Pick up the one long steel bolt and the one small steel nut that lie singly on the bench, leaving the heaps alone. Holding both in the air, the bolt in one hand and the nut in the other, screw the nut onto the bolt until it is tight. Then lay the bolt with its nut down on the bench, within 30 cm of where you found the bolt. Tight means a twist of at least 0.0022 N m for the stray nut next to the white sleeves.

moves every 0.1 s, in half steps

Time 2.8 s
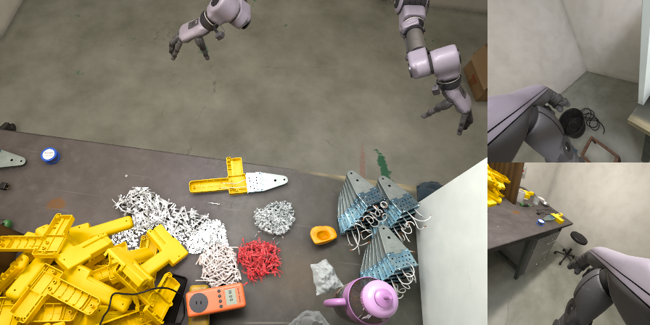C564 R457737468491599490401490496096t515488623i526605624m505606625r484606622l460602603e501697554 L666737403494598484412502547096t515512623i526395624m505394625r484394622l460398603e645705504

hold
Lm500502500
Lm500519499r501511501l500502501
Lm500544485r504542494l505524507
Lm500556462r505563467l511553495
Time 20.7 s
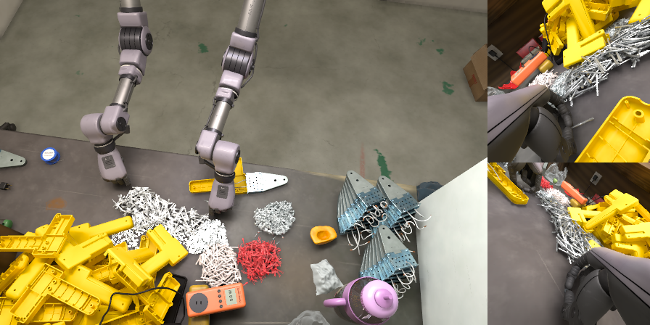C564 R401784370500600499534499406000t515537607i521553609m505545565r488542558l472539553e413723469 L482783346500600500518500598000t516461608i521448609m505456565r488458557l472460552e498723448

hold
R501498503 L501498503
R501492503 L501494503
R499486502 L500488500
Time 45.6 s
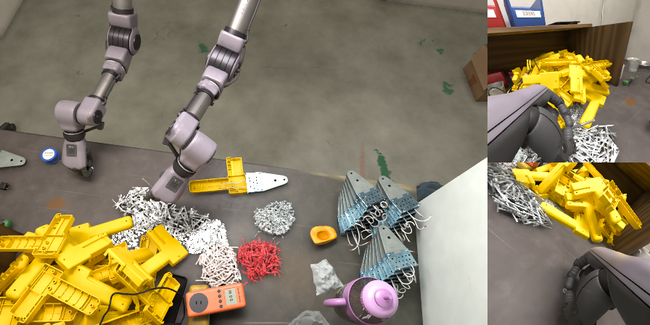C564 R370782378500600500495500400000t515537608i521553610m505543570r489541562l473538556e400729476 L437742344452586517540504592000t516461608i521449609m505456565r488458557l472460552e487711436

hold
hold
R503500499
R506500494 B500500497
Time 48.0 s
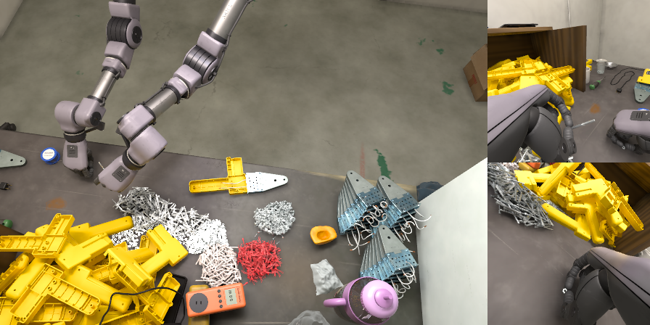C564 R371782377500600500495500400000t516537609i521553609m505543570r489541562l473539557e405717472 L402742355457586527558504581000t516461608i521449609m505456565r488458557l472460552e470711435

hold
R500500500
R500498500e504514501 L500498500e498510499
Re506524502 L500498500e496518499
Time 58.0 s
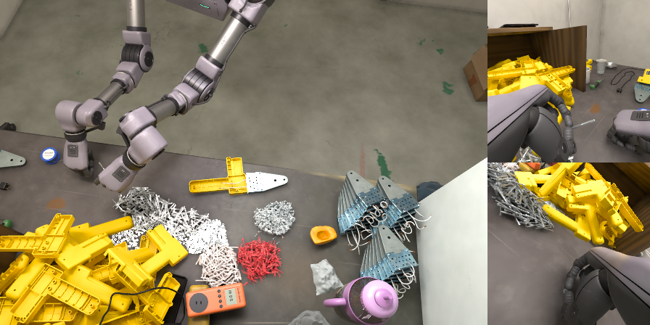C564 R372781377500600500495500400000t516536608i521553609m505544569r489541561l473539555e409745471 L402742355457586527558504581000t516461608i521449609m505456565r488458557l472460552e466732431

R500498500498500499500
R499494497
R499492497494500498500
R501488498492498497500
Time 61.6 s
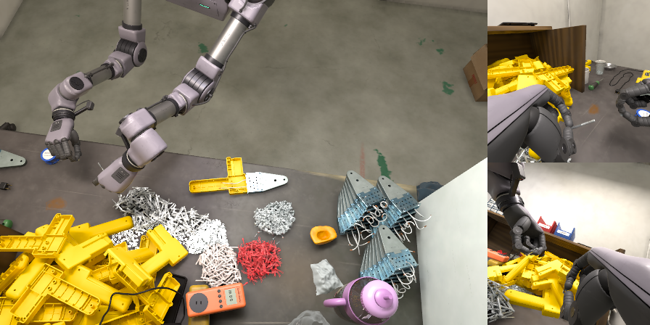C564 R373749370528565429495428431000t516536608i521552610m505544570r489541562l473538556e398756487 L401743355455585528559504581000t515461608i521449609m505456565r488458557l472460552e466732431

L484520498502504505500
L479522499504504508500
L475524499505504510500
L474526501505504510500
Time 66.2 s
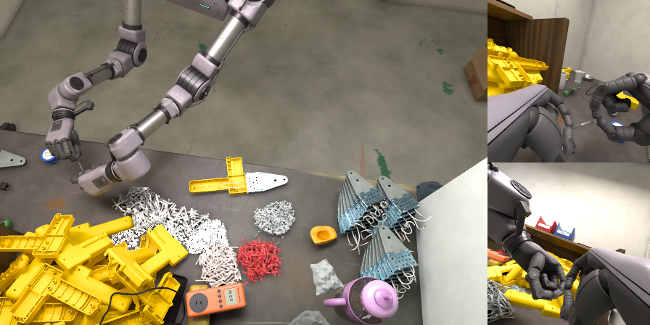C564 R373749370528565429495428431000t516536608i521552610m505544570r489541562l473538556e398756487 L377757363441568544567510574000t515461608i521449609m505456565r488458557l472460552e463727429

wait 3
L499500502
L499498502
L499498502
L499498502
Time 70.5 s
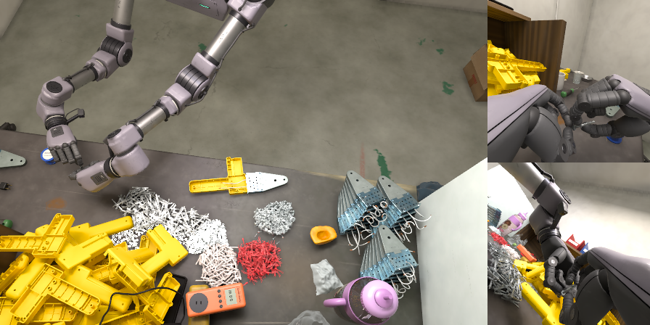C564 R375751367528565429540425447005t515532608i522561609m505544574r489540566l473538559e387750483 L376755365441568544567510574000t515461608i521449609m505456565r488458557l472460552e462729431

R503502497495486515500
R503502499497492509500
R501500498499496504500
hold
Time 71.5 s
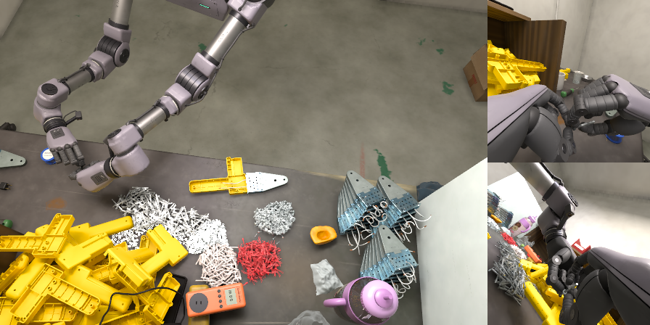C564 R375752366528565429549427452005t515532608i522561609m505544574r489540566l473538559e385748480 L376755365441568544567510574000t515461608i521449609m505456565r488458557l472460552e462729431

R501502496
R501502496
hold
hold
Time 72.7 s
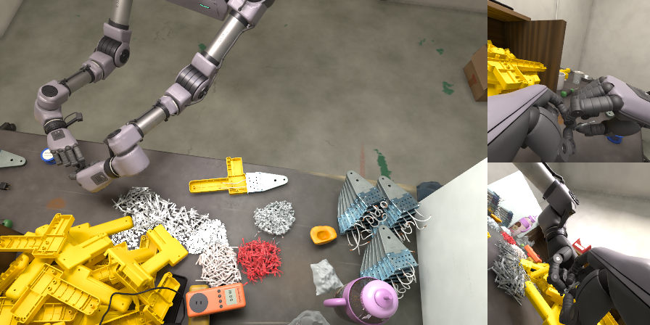C564 R376753365528565429549427452005t515532608i522561609m505544574r489540566l473538559e385747480 L376755365441568544567510574000t515461608i521449609m505456565r488458557l472460552e462729431

R502502501t500505500i499495500
hold
Rt500504500i499495500
Rt500503500i499495500 L500498500
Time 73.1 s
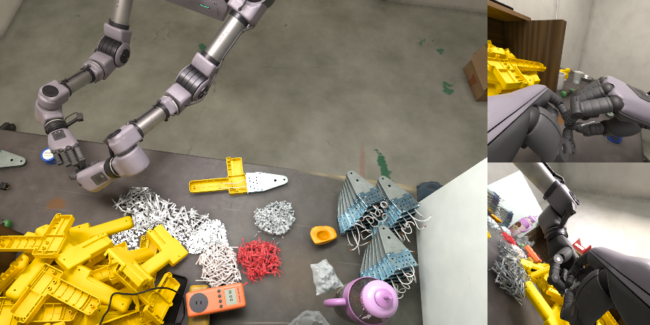C564 R376753365528565429549427452000t515536608i522557610m505544574r489540566l473538559e385747480 L376755365441568544567510574000t515461608i521449609m505456565r488458557l472460552e462729431

Rt500498500i499495500 Lt501499500i500503498r500500501l500500501
Ri499495500 Lm500500501r500500502
Rt501501499i500499499 Lm500500502l500501502
Rt501504499i500498498m500500497r500500497l500500498 Lr500501502
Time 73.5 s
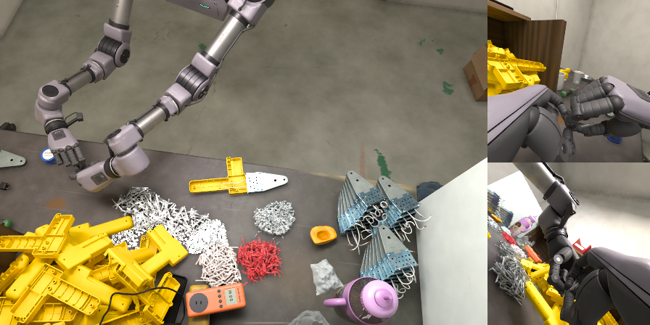C564 R376753365528565429549427452000t515535608i521552610m505544574r489540566l473538559e385747480 L376755365441568544567510574000t515461608i521449609m505456566r488458559l472461553e462729431

Lm500500502
Rm500500497r500500497l500500497
Ri500497499m500500497r500500497
Rm500500497l500500498
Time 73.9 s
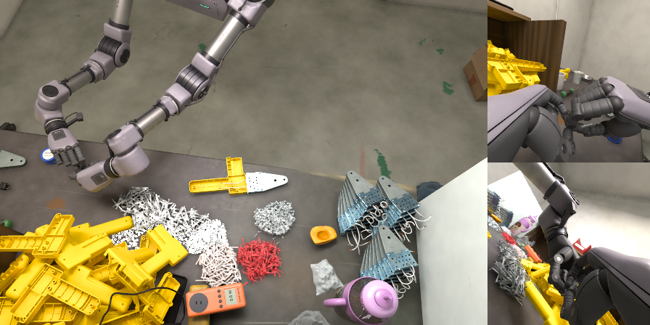C564 R376753365528565429549427452000t515536608i521554609m505544570r489540562l473538556e385747480 L376755365441568544567510574000t515461608i521449609m505456568r488459560l473461554e462729431

Rm500500497r500500497l500501498 Lt502498499
R500500500m500500497r500501498 Li500504498m500500499r500499499
Lt502497499m500500498l500499499
R499498502 Lt501498500i500503498
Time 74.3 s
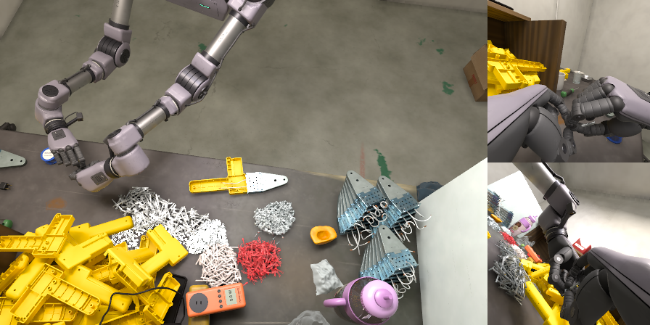C564 R376753365528565429549427452000t515537608i521553609m505544567r488541559l473539554e385748480 L376755365441568544567510574000t515461608i521449609m505456567r488458559l473461554e462729431

Lt501499500i500502498m500500499l500500501
R499496504 Lm500500501r500500501
R497496503
R496496505 Lm500500502
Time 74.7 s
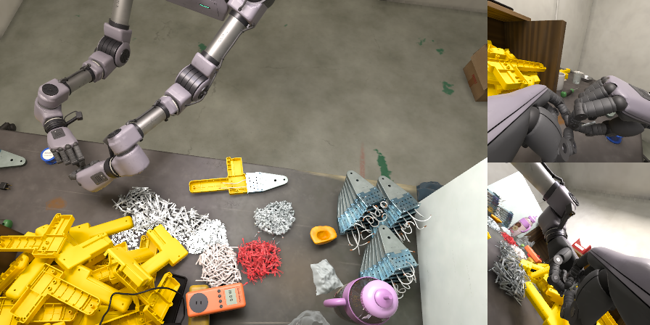C564 R376752366528565429549427452000t515537608i521553609m505544566r488541559l473539554e385748480 L376755365441568544567510574000t516461608i521449609m505456567r488458559l473461555e462729431

R498494506
R498494506
R498496506
R498496506
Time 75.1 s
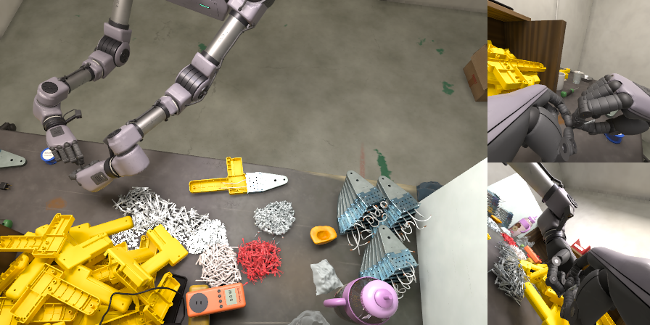C564 R375751367528565429549427452000t515537608i521553609m505544566r488541559l473539554e385748481 L376755365441568544567510574000t516461608i521449609m505456568r488458560l473461555e462729431

R498496506
R499496504
R499496504
R499496504
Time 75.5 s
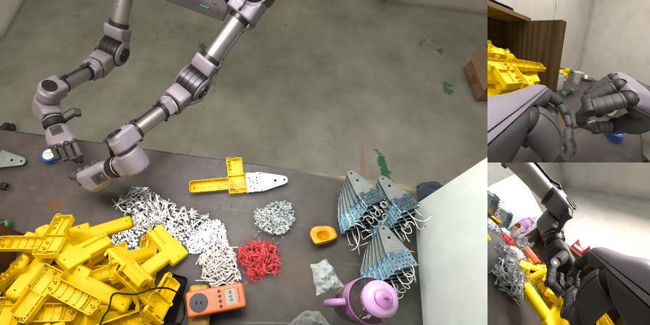C564 R375750368528565429549427452000t515537608i521553609m505544566r488541559l473539554e385749482 L376755365441568544567510574000t516461608i521449609m505456568r488458560l473461555e462729431

R499496504
R499498504
R499498502t500504498l500500499 Lt500498499
hold
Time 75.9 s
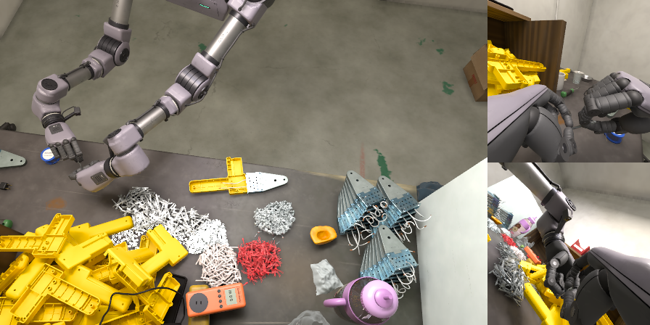C564 R375750369528565429549427452000t515537608i521553609m505544566r488541559l473539554e384749483 L376755365441568544567510574000t516461608i521449609m505456568r488458560l473461555e462729431

Li500503498m500500499
hold
Ll500500499
hold
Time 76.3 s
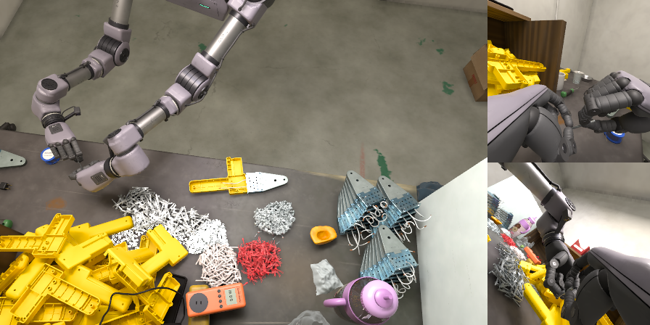C564 R375750369528565429549427452000t515537608i521553610m505544566r488541559l473539553e384749483 L376755365441568544567510574000t516461608i521448609m505456567r488458560l473461555e462729431

Lr500500499
R497498501 Lt500497499m500500499
hold
R497498501
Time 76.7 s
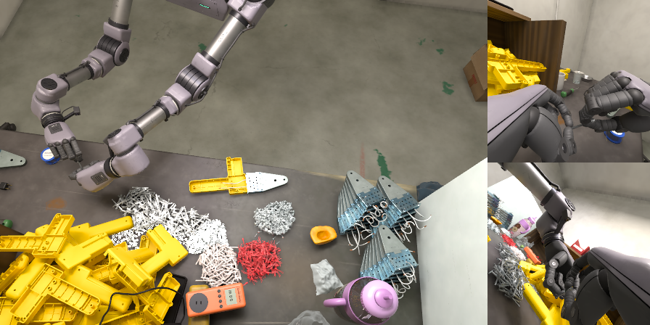C564 R374749369528565429549427452000t515537608i521553610m505544566r488541559l473539553e384749483 L376755365441568544567510574000t516461608i521448609m505456566r488458559l473461554e462729431

Li500504498l500500499
R499498502
Lm500500499r500500499
R499500502
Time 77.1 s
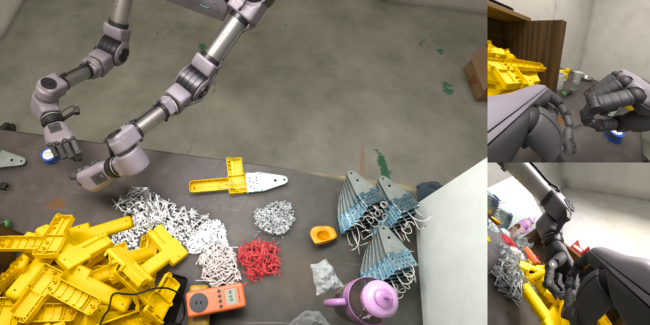C564 R374749369528565429549427452000t515537608i521553610m505544566r488541559l473539553e384749483 L376755365441568544567510574000t515461608i521449609m505456566r488458559l473461553e462729431

R499498502
R499498502
Ll500499499
R499500502 Lm500499499
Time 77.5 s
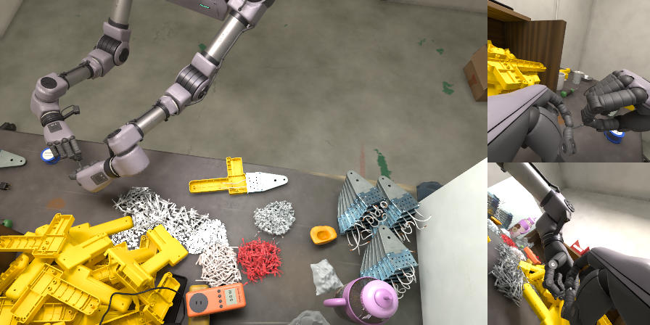C564 R374749369528565429549427452000t515537608i521553610m505544566r488541559l473539553e384749483 L376755365441568544567510574000t515461608i521449610m505456565r488458558l473461553e462729431

R499498502
hold
R499498502
hold
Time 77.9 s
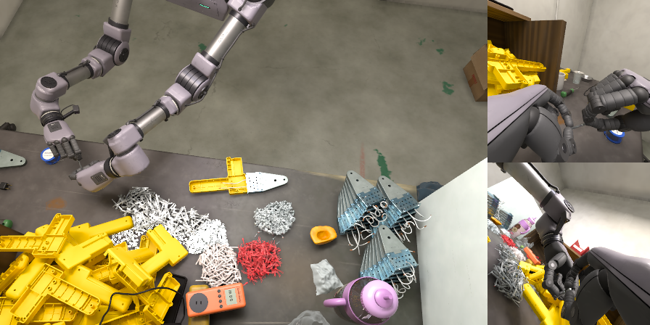C564 R374749370528565429549427452000t515537608i521553610m505544566r488541559l473539553e384749483 L376755365441568544567510574000t515461608i521449610m505455564r488458558l472460552e462729431

R497498501
hold
hold
hold
hold
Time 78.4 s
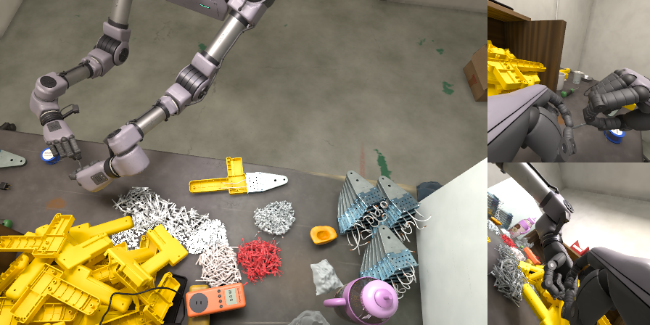C564 R374748370528565429549427452000t515537608i521553610m505544566r488541559l473539553e383749483 L376755365441568544567510574000t515461608i521449610m505455564r488458558l472460552e462729431

R499498502
hold
hold
L500500500
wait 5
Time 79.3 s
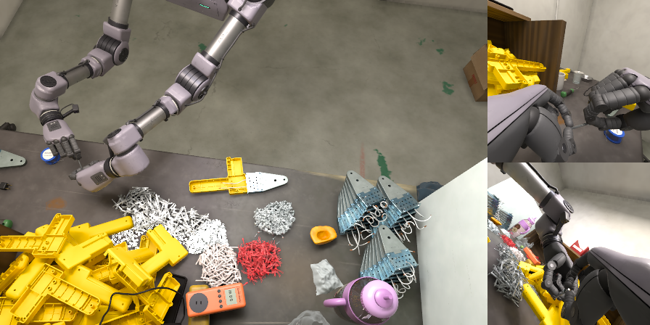C564 R374748370528565429549427452000t515537608i521553610m505544566r488541559l473539553e383749484 L376755365441568544567510574000t515461608i521449610m505455564r488458558l472460552e462729431

R503500499489472532500
R503500497476442561500
R501498496472432573500
R503498499471430575500
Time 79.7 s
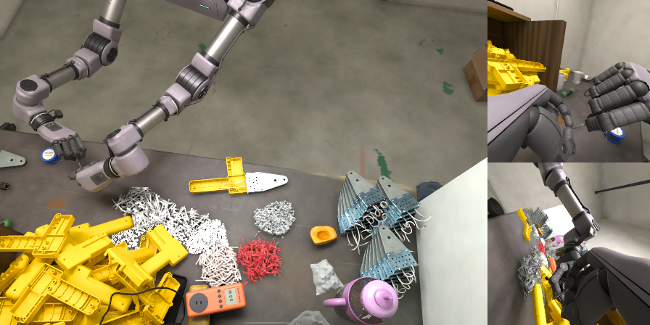C564 R374748370527565429583447484000t515537608i521553610m505544566r488541559l473539553e378739475 L376755365441568544567511574000t515461608i521449610m505455564r488458558l472460552e462729431

R506500502471430575500
R506500502473434569500
R504498501484458545500
R502498501497484516500
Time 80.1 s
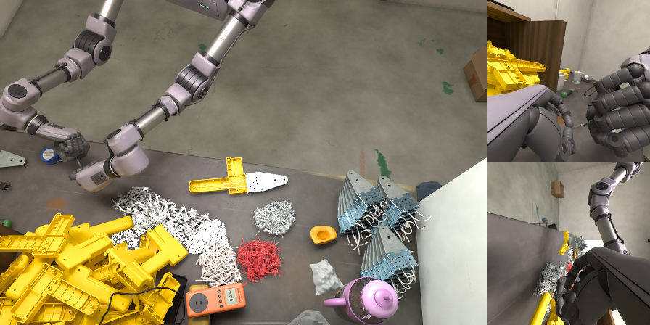C564 R375748370528564429595492530000t515537608i521553610m505544566r488541559l473539553e378726463 L376755365441568544567510574000t515461608i521449609m505455564r488458558l472460552e462729431

R501502503
hold
Rt501502499
Rt500501500i500499500
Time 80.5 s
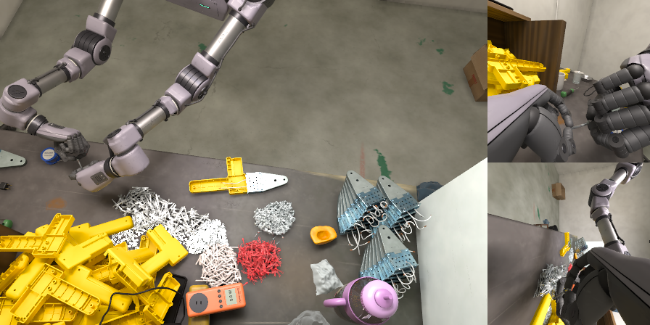C564 R375748370528565430595492531000t515537608i521553610m505544566r488541559l473539553e378725462 L376755365441568544567510574000t515461608i521449609m505455564r488458558l472460552e462729431

Rt500499500i500501500
hold
Rt500498500i500502500
Rt500496500i500505500m500500503r500499502l500499502
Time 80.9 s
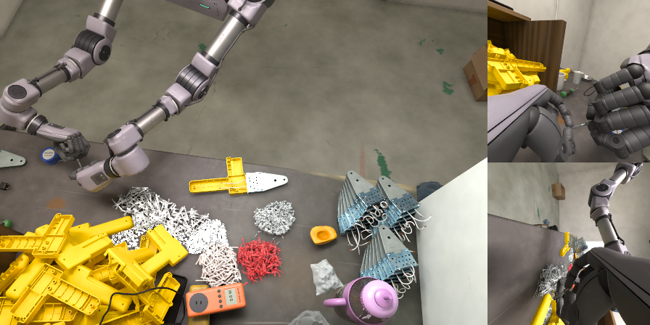C564 R375748370528565430595492531000t515536608i522555610m505544566r488541559l473539553e378725462 L376755365441568544567510574000t515461608i521449609m505455564r488458558l472460552e462729431

Rt501496500i501506500m500500505r500499504l500499504
Rm500500506r500499505l500499505
Rm500500505r500500504
Rr500500503l500500502
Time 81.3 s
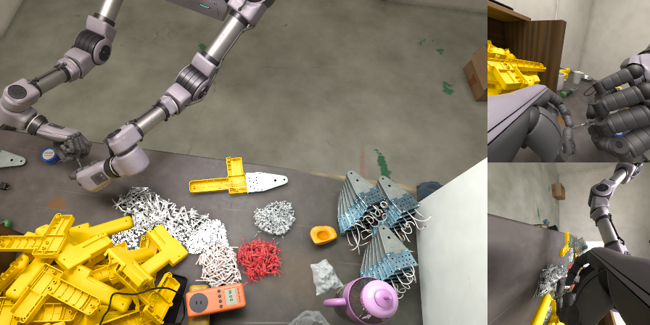C564 R375748370528565430595492531004t516532608i522560610m505543573r489540565l473538558e378725462 L376755365441568544567510574000t515461608i521449609m505455564r488458558l472460552e462729431

R500500500501506496500l500500501
R499502497511530468500l500500501
R497504497524558439500
R496504499529570425500
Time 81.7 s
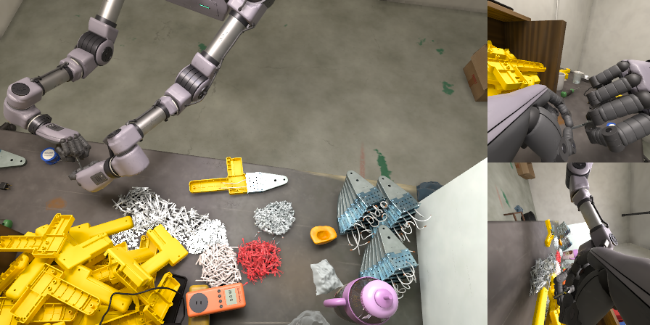C564 R374748369527566430592462500004t516532608i522560610m505544574r489540566l473538559e377731468 L376755365441568544567510574000t515461608i521449609m505455564r488458558l472460552e462729431

R498504499531572420500
R498506499531572420500
R496506499528572421500
R498504499529576419500
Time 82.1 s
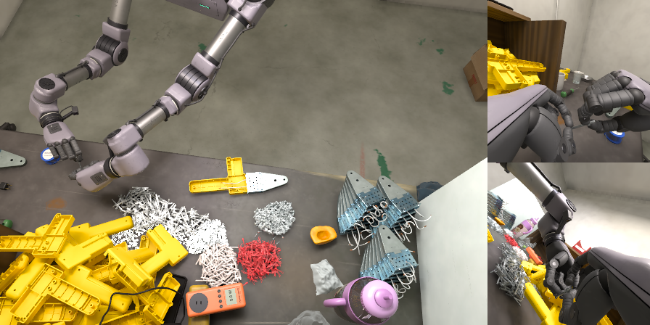C564 R374750369528566430542426447004t516532608i522560610m505544574r489540566l473538559e383748482 L376755365441568544567510574000t515461608i521449609m505455564r488458558l472460552e462729431

R499504502530576422500
R499502502529574423500
R499500502526570427500
R499498502514546454500
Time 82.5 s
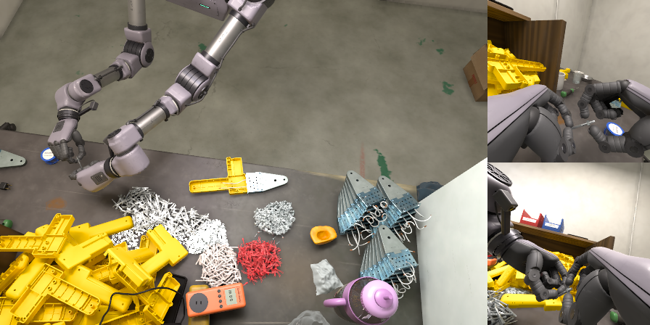C564 R374750369529565430475435429004t516532608i522560610m505544574r489540566l473538559e405757487 L376755365441568544567510574000t515461608i521449609m505455564r488458558l472460552e462729431

hold
hold
hold
R501502498
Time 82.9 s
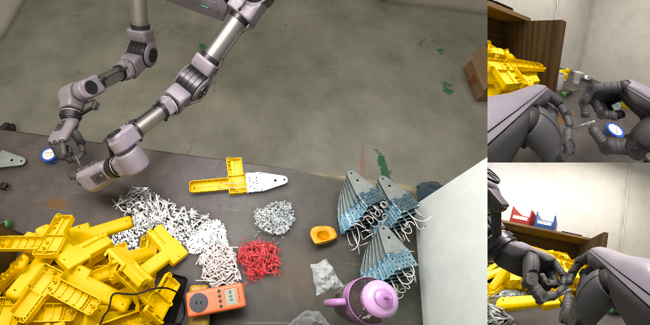C564 R373750370528565429466438430004t516532608i522560610m505544574r489540566l473538559e408757487 L376755365441568544567510574000t515461608i521449609m505455564r488458558l472460552e462729431

R499504496t500502501i500498500
Rt500505501i500495500
Rt500505500
Rt500504500i500495500
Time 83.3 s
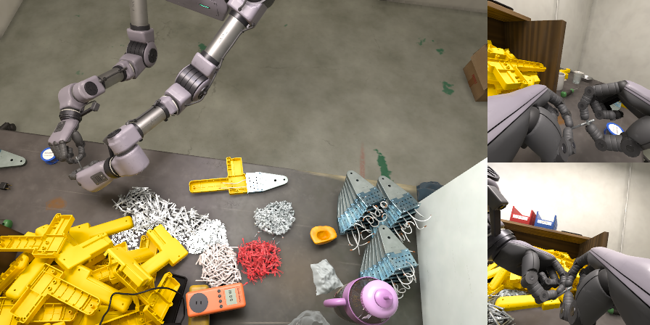C564 R373750369528565429466438430000t516536609i522556610m505544574r489540566l473538559e408757486 L376755365441568544567510574000t515461608i521449609m505455564r488458558l472460552e462729431

Rt500499500i500495500 Lt502497499i500504497r500499499
Rt500499499i500499499
Rt501502498i500498498m500500499r500500499l500500499
Rt501504498m500500497r500500497l500500497
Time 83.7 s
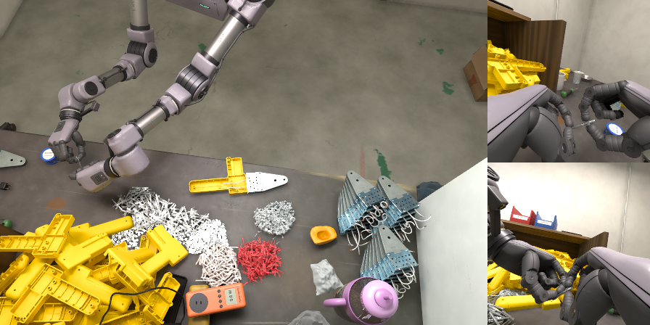C564 R373750369528565429466437430000t515535608i522554609m505544574r489540566l473538559e408757487 L376755365441568544567510574000t515461608i521449609m505455564r488457557l472460552e462729431

R500500500499494504500i500497499
R501498498489470532500m500500497r500500497
R501498498478444562500t500503499m500500497r500500497l500500498
R498496499471430577500m500500497
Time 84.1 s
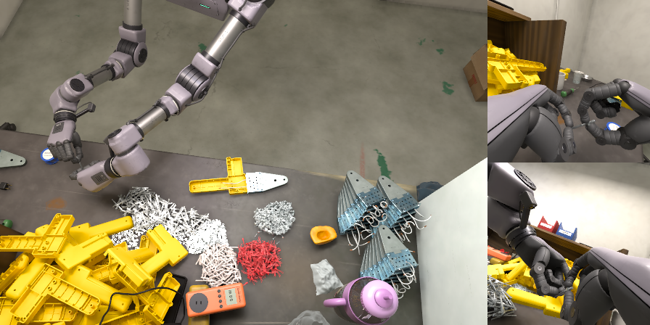C564 R374750369527566430497428431000t515536608i521554609m505544570r489540562l473538556e399756487 L376755365441568544567510574000t516461608i521449609m505455564r488457557l472460552e462729431

R500496500467424580500m500500497r500501498l500501498
R503496499468424578500r500501498
R504496499469426576500
R504496501470426578500
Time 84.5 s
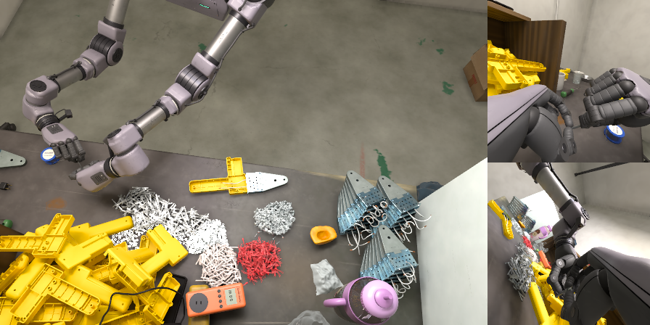C564 R374750369527565429576440474000t515536608i521554609m505544567r488541559l473538554e380744478 L376755365441568544567510574000t516461608i521449609m505455564r488457557l472460552e462729431

R502498501469426580500
R504498501470426578500
R506498502474430573500
R504498501486456546500
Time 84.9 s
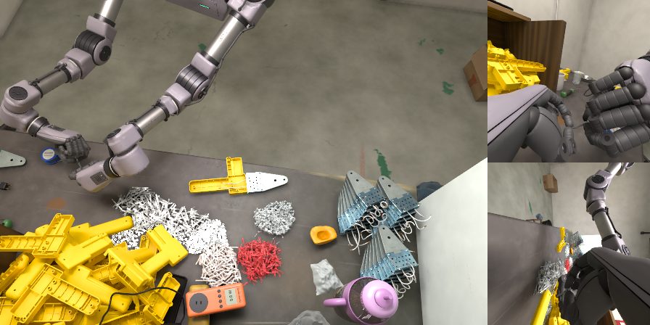C564 R375749369528564429595489528000t515536608i521554610m505544567r488541559l473539554e378726464 L376755365441568544567511574000t516461608i521449609m505455564r488457557l472460552e462729431

R501500503497484516500
hold
hold
Rl500500499
